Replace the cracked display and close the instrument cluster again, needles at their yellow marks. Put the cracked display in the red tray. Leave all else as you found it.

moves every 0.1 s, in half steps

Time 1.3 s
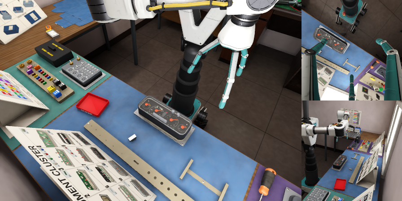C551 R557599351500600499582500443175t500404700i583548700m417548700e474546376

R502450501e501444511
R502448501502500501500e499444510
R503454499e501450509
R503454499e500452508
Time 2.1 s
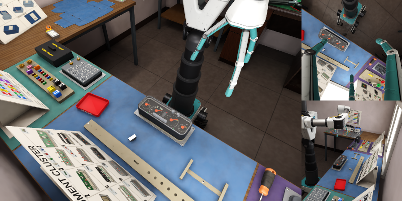C551 R557586351500600500582500443175t500404700i583548700m417548700e474530378

hold
hold
R504496501
hold
hold
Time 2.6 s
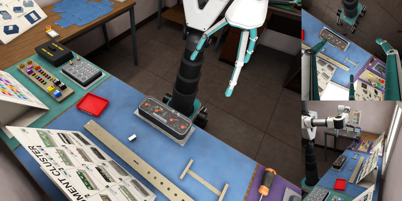C551 R556586351500600500582500443175t500404700i583548700m417548700e474530378

B498507499
B495518497
B491532495
B488543493
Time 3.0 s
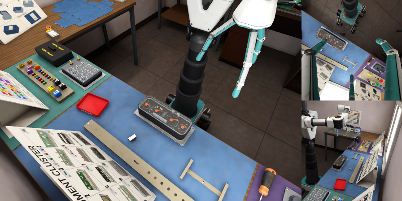C551 R561586349501600500582499442175t500404700i583548700m417548700e481530376

B486552492
B484558491
B483560490
B483559490
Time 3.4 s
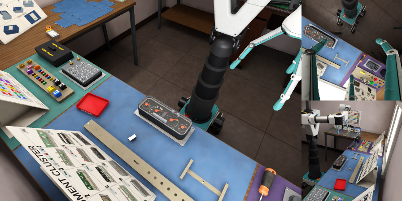C551 R585586339500600500580500440175t500404700i583548700m417548700e505530369

B485555491
B486548492
B489539493
B492529495
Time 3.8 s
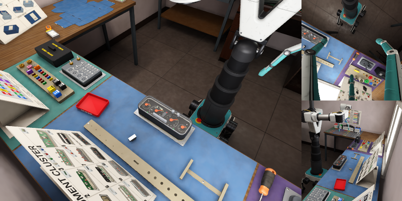C551 R605586330499600500578501438175t500404700i583548700m417548700e522530364

B495517497
hold
hold
hold
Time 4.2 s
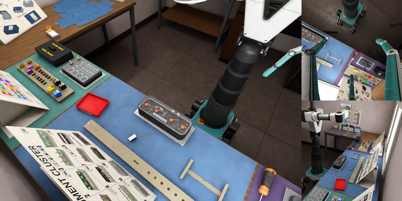C551 R606586330500600500578500438175t500404700i583548700m417548700e524530364

hold
hold
hold
hold
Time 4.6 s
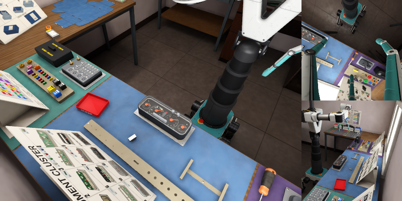C551 R606586330500600500578500438175t500404700i583548700m417548700e526530363

hold
hold
hold
R483510507500504500500t500504500i496498500m504498500
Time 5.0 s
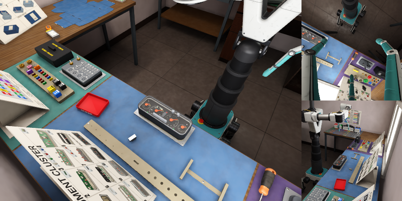C551 R606586330500600500578500438175t500404700i583548700m417548700e526530363

R462524514500510500500t500510500i492495500m508495500
R433540521500518500500t500512500i490494500m510494500
R414550528500526500500t500511500i490495500m510495500
R402556533500534500500t500511500i490495500m510495500
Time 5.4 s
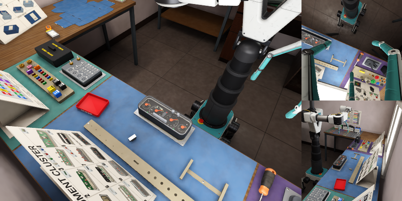C551 R595593334500600500571500429148t500419700i570541700m430541700e517534368

R398560533500538500500t500511500i491495500m509495500
R397560535500542500500t500511500i491494500m509494500
R397562535500546500500t500511500i491494500m509494500
R398560533502548501500t500511500i491494500m509494500
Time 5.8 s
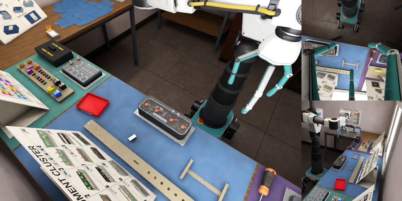C551 R579602339501600500554499416123t500433700i559534700m441534700e502540381

R398560533502550501500t500511500i490495500m510495500
R398562531501550503500t500511500i490495500m510495500
R398562533499550502500t500511500i490494500m510494500
R398560533499548502500t500511500i490494500m510494500
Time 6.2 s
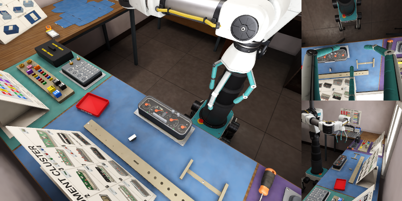C551 R559614345500600500524500403090t500450700i545526700m455526700e490547397

R398562533500548500500t500512500i490494500m510494500
R400566532500544500500t500512500i490494500m510494500
R405570531500542500500t500512500i489494500m511494500
R414578528499536502500t500512500i489494500m511494500
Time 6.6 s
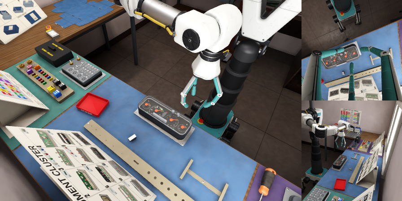C551 R542626350501600500498500400059t500466700i531518700m469518700e483552414

R425584525501530503500t500513500i489494500m511494500
R446582519501520503500t500513500i489494500m511494500
R465570510t500511500i489493500m511493500
R484552505i495497500m505497500
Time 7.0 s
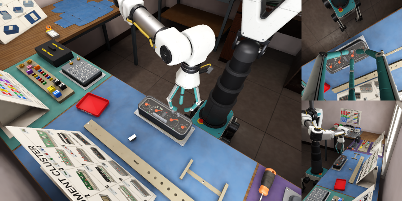C551 R532639354500600500487500401026t500482700i518510700m482510700e481558424

R495534503i495497500m505497500
R499518502t500506498i493496498m507496498
Rt500501500i498499500m502499500
Rt500499500
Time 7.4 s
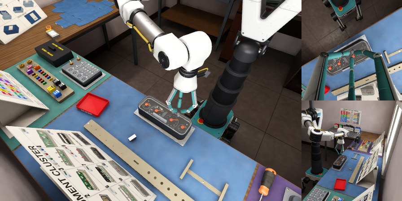C551 R532643354500600500486500401017t500485699i513508699m487508699e481560425

hold
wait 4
R507496498
hold
hold
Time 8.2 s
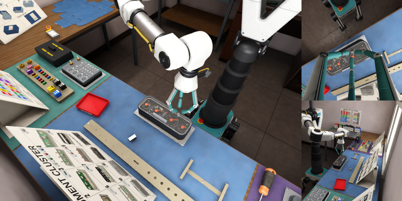C551 R532643354500600500487500401020t500484699i514508700m486508700e481560425

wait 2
R503504499
R501514496498502499500
R501528496
R501538498
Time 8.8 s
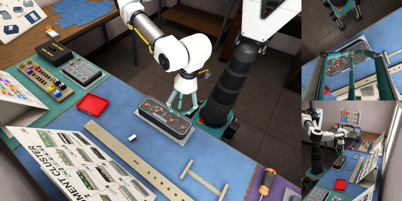C551 R532645353500600500486500401020t500484699i514508700m486508700e481561425

R502538501
R503530499
R504518501
hold
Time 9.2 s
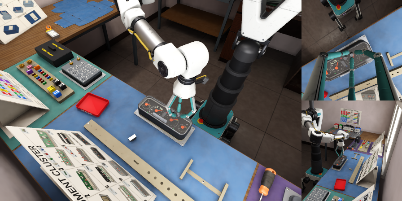C551 R532651353500600500486500401020t500484699i514508700m486508700e482564425

hold
hold
R503498499t500502500i497498500m503498500
Rt500505500i495497500m505497500
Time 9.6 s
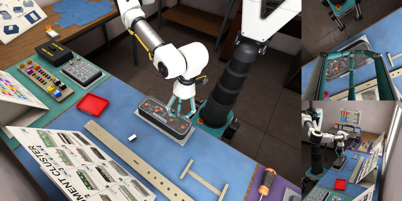C551 R532651353500600500486500401017t500485699i513507700m487507700e482564425

Ri495497500m505497500
Rt500505500i495497500m505497500
Rt500499500i495497500m501500500
Rt500503499i496497498m505497498
Rt500507497i491495495m510494495
Rt500507498i493496496m509495496
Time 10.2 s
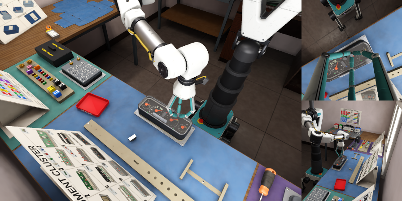C551 R532651353500600499486500401009t500489699i509505699m490505700e482564425

R502496501
R501482498
R496470492t500505498
R480466471t500506498i492496497
R462474446
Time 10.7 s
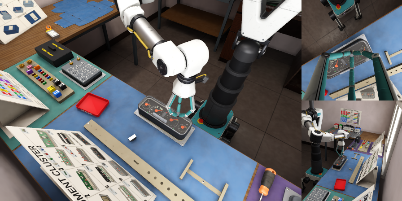C551 R531648352500600499486499401008t500489699i509505699m491505699e481562424

R443486422
R430492407
R428502402
R429516405
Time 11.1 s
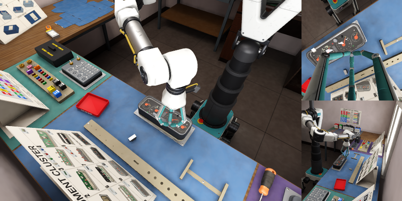C551 R520646337500600500486500401008t500489699i508506699m491505699e483561417

R443548422499498502500i493494497m507495497
R458578441
R476594468t500507498i491493497m508494497
R488588484t500508497i490493496m509493496
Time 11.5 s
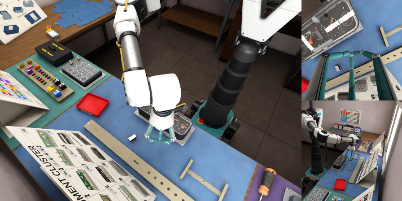C551 R511657326500600501486501401008t500489699i508505699m491505699e488566409

R497568495
R501546498t500506498i494495497m506496498
R503526499i494494497
hold
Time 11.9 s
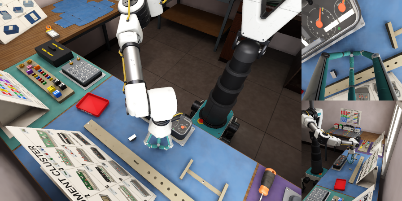C551 R510667325500600500486500401008t500489699i508505699m491505699e490570408

R502502501500500500500
hold
hold
Rt500504499i495496498m505496498
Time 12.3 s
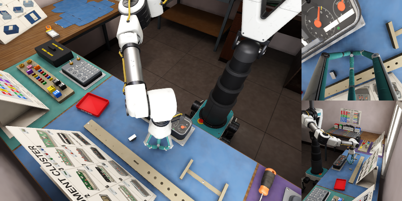C551 R510668325500600500487500401008t500489699i509505699m491505699e490571408

Rt500501499i498499499m502499499
Rt500499500i501500500m499500500
Rt500499500i501501500m499501500
Rt500498500i502501500m498501500
